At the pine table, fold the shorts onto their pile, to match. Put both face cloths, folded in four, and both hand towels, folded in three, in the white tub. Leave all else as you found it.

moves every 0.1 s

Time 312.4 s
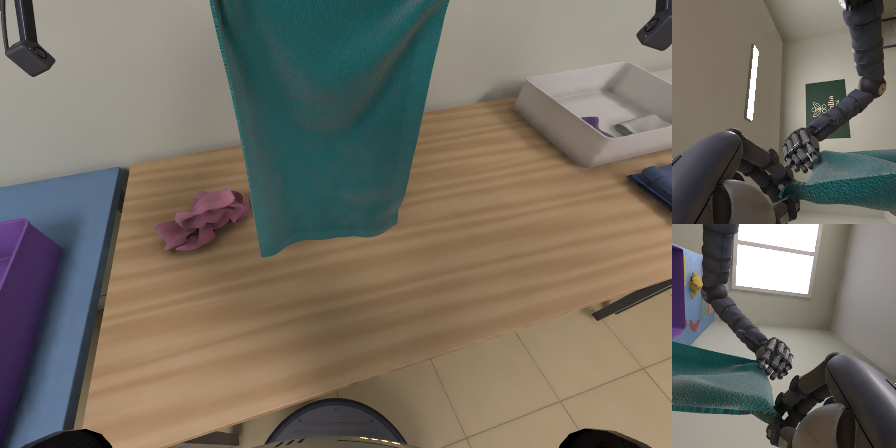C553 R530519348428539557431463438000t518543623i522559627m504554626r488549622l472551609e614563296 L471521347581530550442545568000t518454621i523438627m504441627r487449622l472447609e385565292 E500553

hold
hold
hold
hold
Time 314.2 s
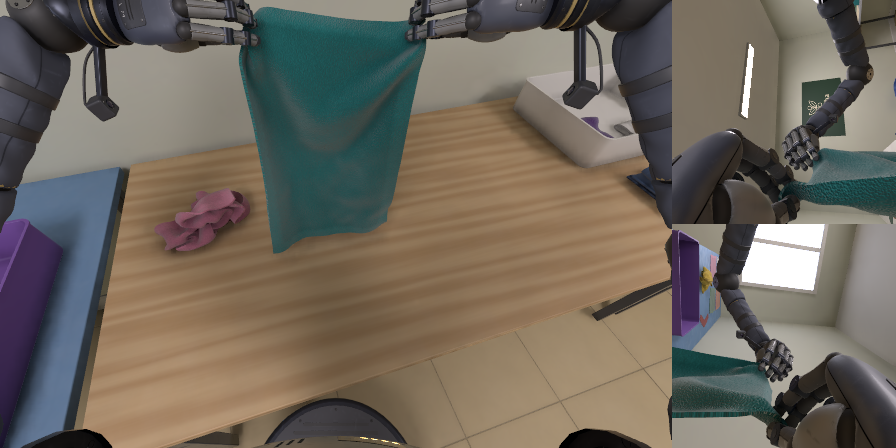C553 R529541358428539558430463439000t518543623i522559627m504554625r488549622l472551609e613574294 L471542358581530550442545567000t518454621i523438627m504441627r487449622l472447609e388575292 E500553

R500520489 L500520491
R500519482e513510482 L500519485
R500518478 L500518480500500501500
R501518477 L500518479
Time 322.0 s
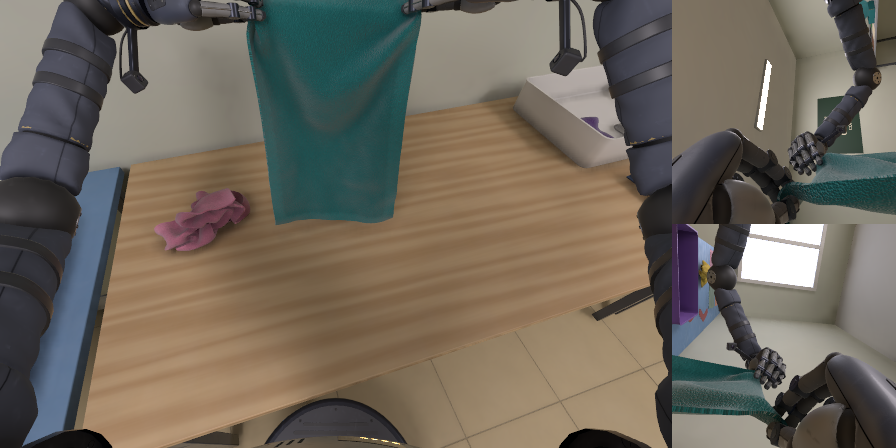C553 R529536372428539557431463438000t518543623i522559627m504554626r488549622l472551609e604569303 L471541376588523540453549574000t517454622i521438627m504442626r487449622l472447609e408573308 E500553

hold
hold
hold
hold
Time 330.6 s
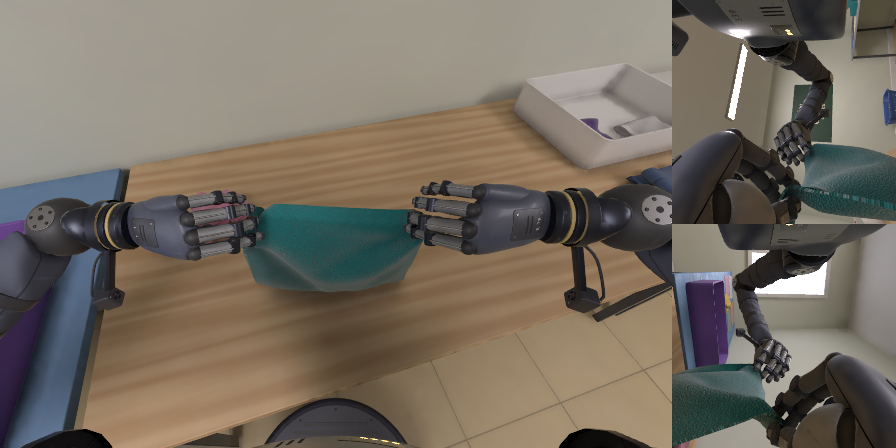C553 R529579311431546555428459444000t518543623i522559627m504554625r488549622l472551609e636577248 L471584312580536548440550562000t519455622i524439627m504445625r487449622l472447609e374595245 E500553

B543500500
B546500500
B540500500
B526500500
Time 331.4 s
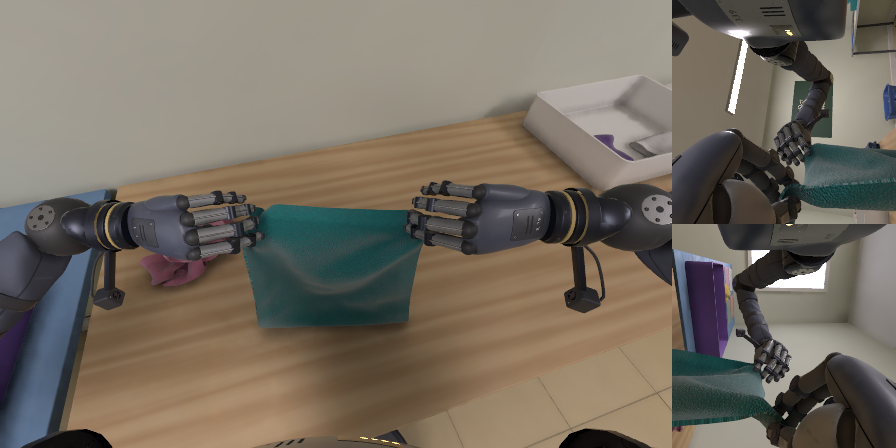C553 R529579310430546555428459444000t518543623i522559627m504554625r488549622l472551609e636577247 L471584311580536548440550562000t519455622i524439627m504445625r487449622l472447609e374595244 E500553

hold
hold
hold
hold
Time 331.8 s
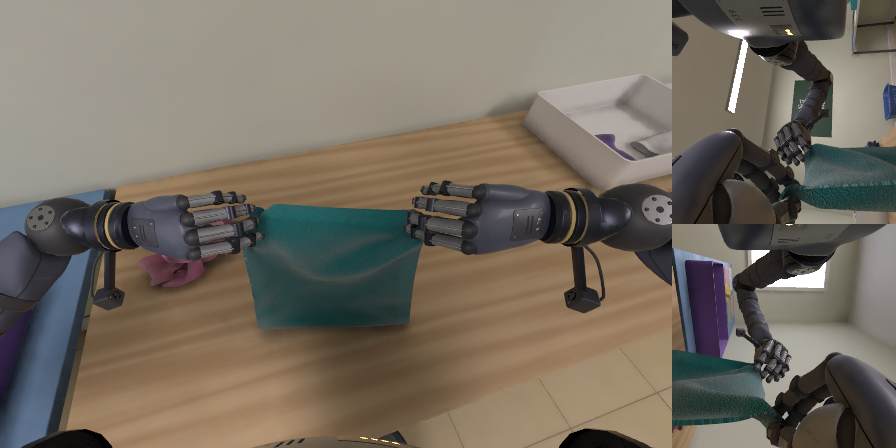C553 R529579310431546555428459444000t518543623i522559627m504554625r488549622l472551609e636577246 L471584311580536548440550562000t519455622i524439627m504445625r487449622l472447609e374595244 E500553

hold
hold
hold
hold
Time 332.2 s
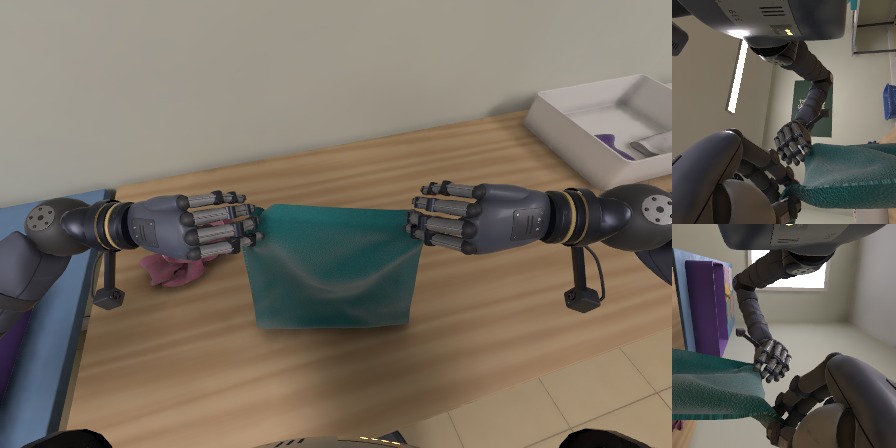C553 R529579310431546555428459444000t518543623i522559627m504554625r488549622l472551609e636577246 L471584311580536548440550562000t519455622i524439627m504445625r487449622l472447609e374595244 E500553

hold
hold
hold
hold
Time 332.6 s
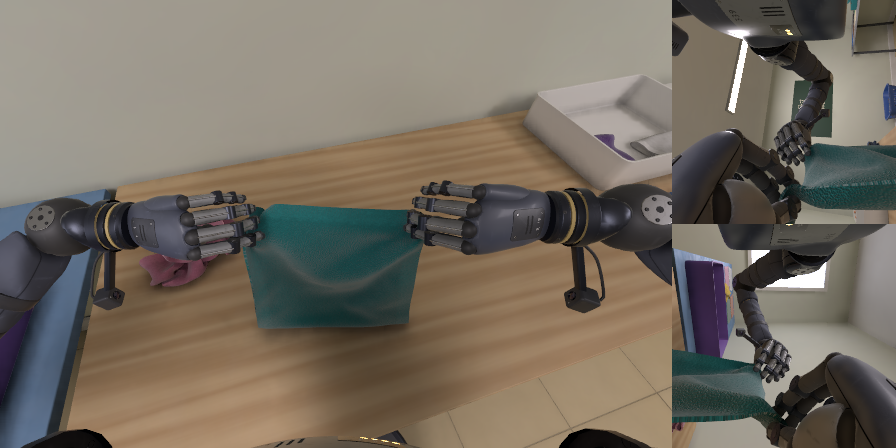C553 R529579310431546555428459444000t518543623i522559627m504554625r488549622l472551609e636577246 L471584311580536548440550562000t519455622i524439627m504445625r487449622l472447609e374595244 E500553

hold
hold
hold
hold
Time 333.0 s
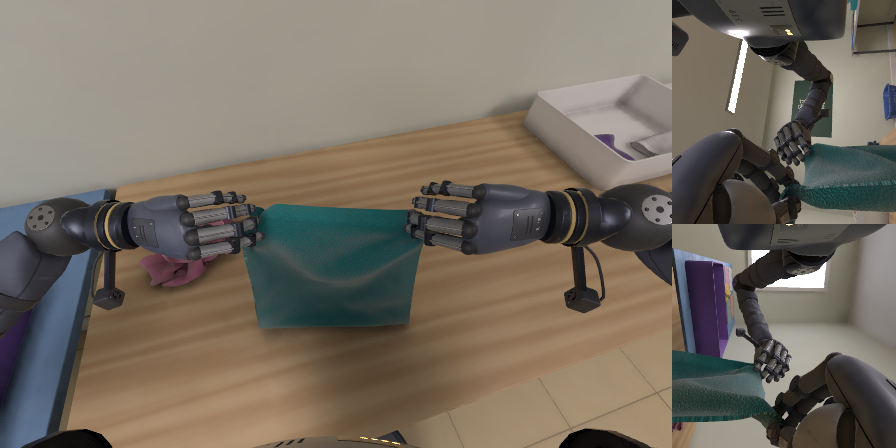C553 R529579310431546555428459444000t518543623i522559627m504554625r488549622l472551609e636577246 L471584311580536548440550562000t519455622i524439627m504445625r487449622l472447609e374595244 E500553

hold
hold
hold
hold
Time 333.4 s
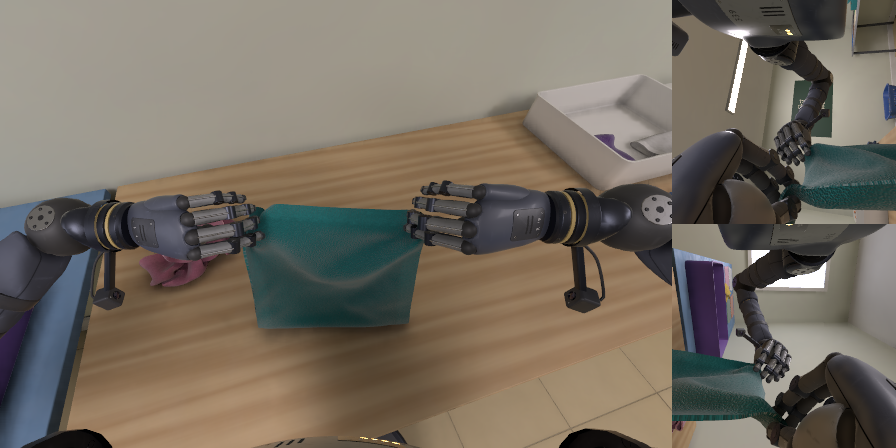C553 R529579310431546555428459444000t518543623i522559627m504554625r488549622l472551609e636577246 L471584311580536548440550562000t519455622i524439627m504445625r487449622l472447609e374595244 E500553

hold
hold
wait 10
R500502506499500500500 L500502505499500500500
R500505513497500500500 L501504511497499501500
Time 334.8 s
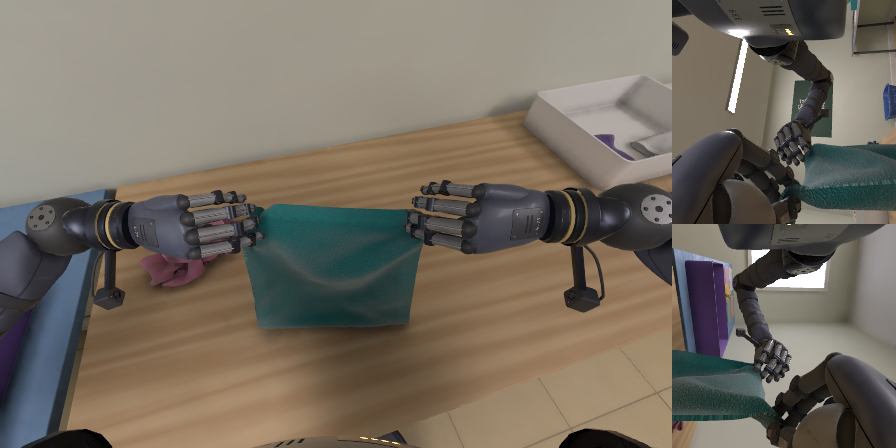C553 R529580311431546555428458444000t518543623i522559627m504554625r488549622l472551609e635578247 L471584312580537548440551562000t519455622i524439627m504445625r487449622l472447609e375595245 E500553

R500508519495501499500 L501506517496498502500
R501510523495501499500 L501508521495498502500
R501511524495501499500 L501509521494498502500
R500512523494501499500 L501510520494498502500
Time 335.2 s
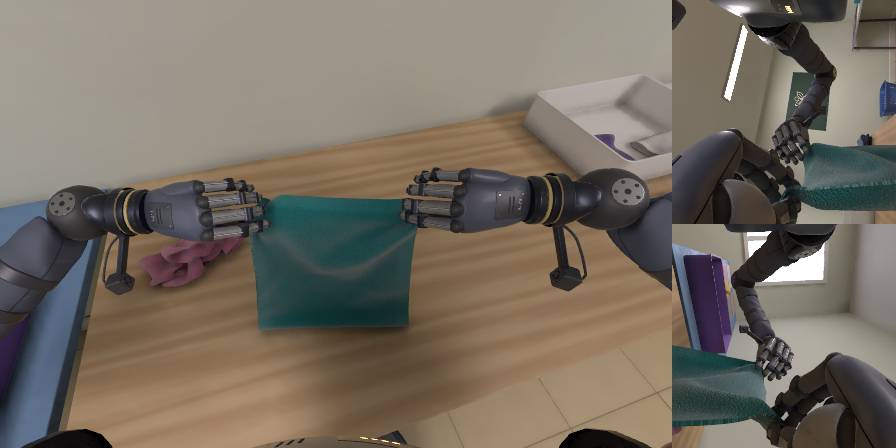C553 R529584320432551552427455448000t518543623i522559627m504554625r488549622l472551609e632584254 L472588320577542547437554556000t519455622i524439627m504445625r487449622l472447609e377597251 E500553

R500512523494501499500 L501511520494497502500e504501514
R500513522494501499500 L501511520494497502500e504500514
R500514521494501499500 L501512519494498502500e505501514
R500515521494501499500 L501514518494498502500
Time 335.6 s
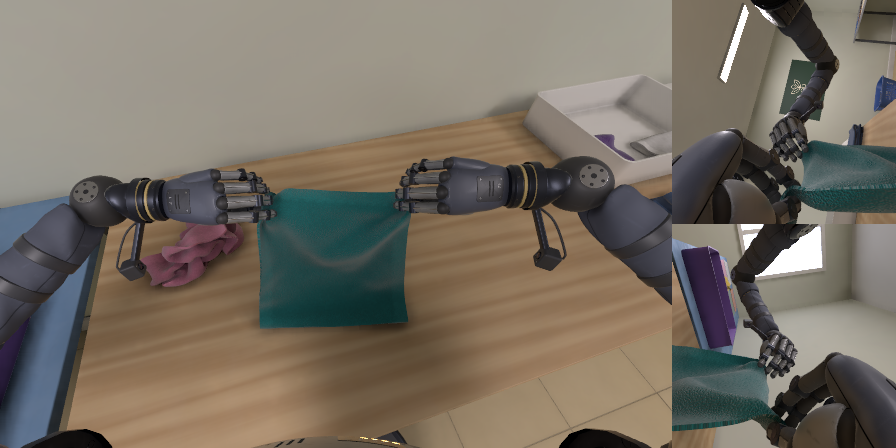C553 R529590330433557548426452453000t518543623i522559627m504554625r488549622l472551609e627589261 L472593329574549545433556549000t518455622i524439627m504445625r487449622l472447609e379598257 E500553

R500516520493501499500 L501515518493498503500
R499517520493501498500e492504515 L500516518493498503500
R499518520493502498500 L500516518493498503500
R500518519494502498500 L500517517493498503500
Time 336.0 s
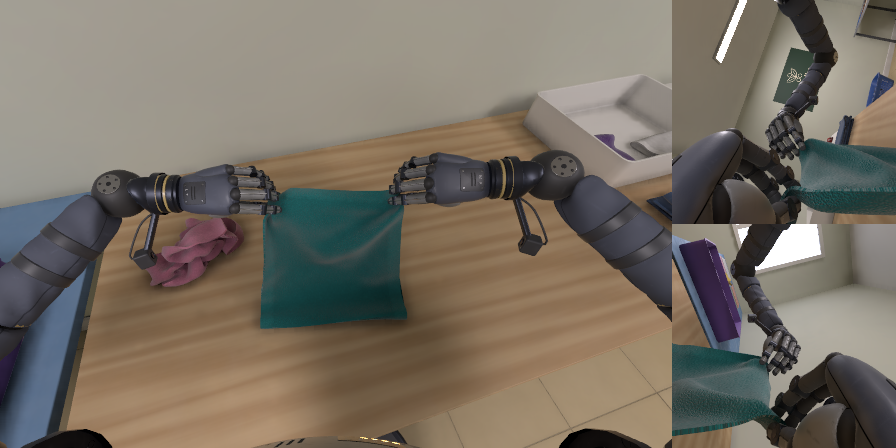C553 R529598339435563543424449460000t517543623i522559627m504554625r488549622l472551609e623592268 L472600337571556542430558541000t518455622i524439627m504445625r487449622l472447609e382599263 E500553

R500519518494501498500 L500518517493498503500
R499519518493501499500 L501518516493497503500
R499519518493501499500 L501518516494497503500
R500519518494501498500 L500518516494498503500i496521492
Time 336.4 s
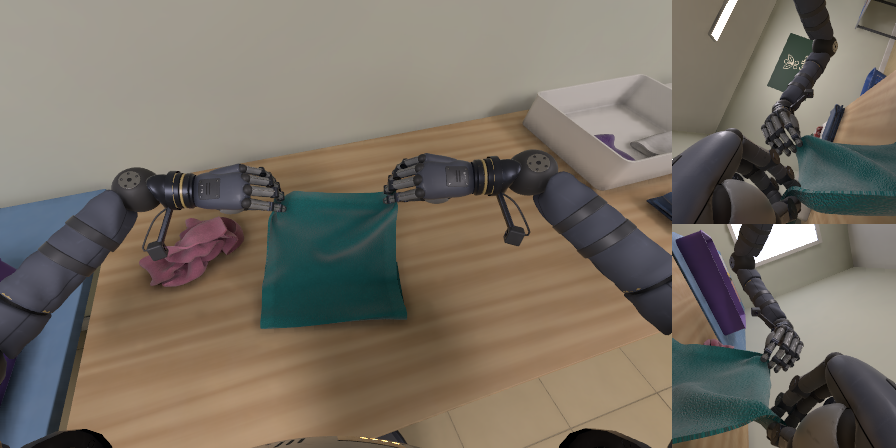C553 R529605345436567537423446466000t517543623i522559627m504554625r488549622l472551609e618595273 L472608343568563539426559533000t518455622i524439626m504445625r487449622l472447609e385601268 E500553

R500519517494501497500 L500518516493499503500e507499514
R500519517493501497500 L501518516493498504500t501476488
R499520517493502498500 L501518515494498504500m501507497l500501500
R499521516494502498500 L500519515494498504500
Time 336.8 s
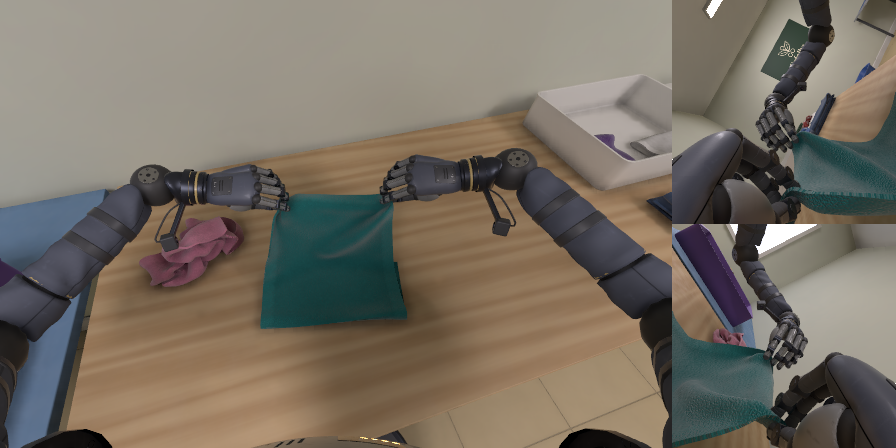C553 R529615354440574531420446473000t517543623i522559627m504554625r488549622l472551609e612597279 L472617350563570533422558525000t518455622i523439627m504446625r487449622l472447609e389601274 E500553

R500521515494501497500e488500514 L501520514493498504500
R500521516494501497500e488499515 L501519514493498504500i496522491
R500521515494501498500 L501519514493498504500
R499522514494501498500 L500520514494498505500
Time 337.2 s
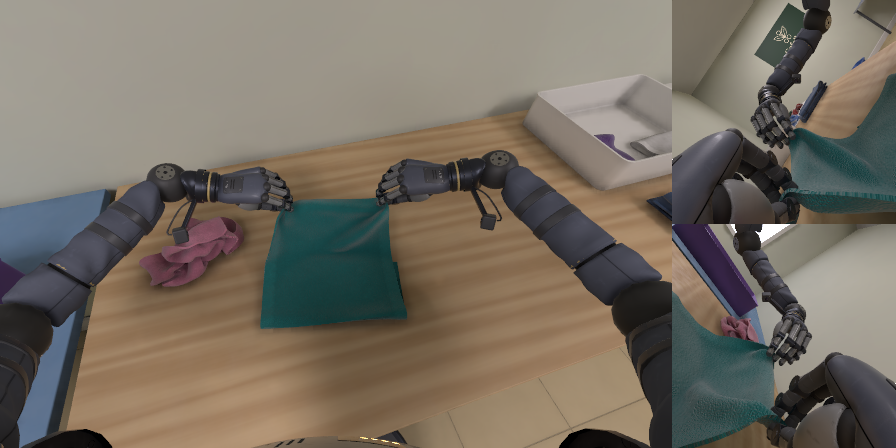C553 R529625360442578524418446479000t517543623i522559627m504554625r488549622l472551609e607598285 L472626356558577527419556517000t516455622i520439627m504446625r487449622l472448609e394601279 E500553

R499522514494501498500 L501520512494499505500
R499522514494501498500 L501520511494499505500
R499522513494501497500 L501520512494498505500
R500522512495500497500 L501520511494498505500
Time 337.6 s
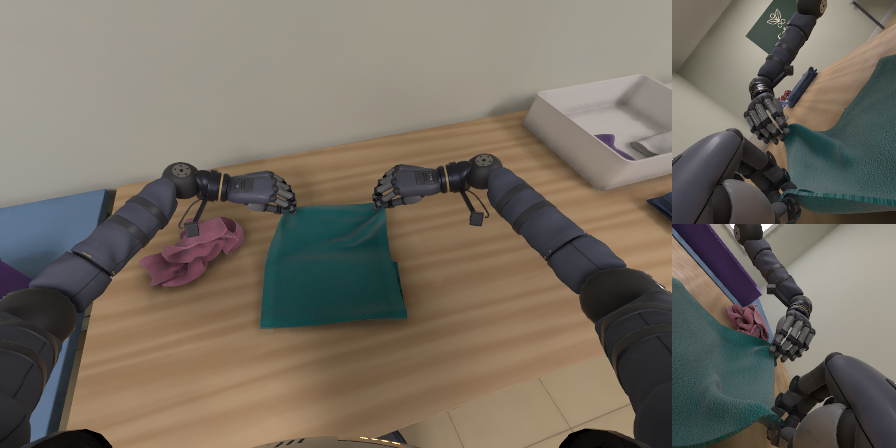C553 R528633365445581518417447484000t517543623i522559627m504554625r488549622l472551609e599599291 L473634361552582521415551511000t516455622i519439627m504446625r487449622l472448609e399601285 E500553

R500518509496500498500 L501516508496499504500
R500512506497501499500 L500511505497499503500
R500505502 L500504502
R500502500 L500501500
